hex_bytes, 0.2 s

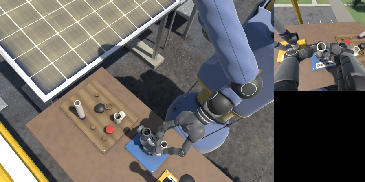R 167 772 191, -60 70 -39, -57 -3 82, 16, tips 0 -18 174, 15 18 177, -15 22 177. Base. Camera 939, 7 87 48, 100 -8 0

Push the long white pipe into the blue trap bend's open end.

80A7FA809800800800FF3800800800800800800800800800800800800
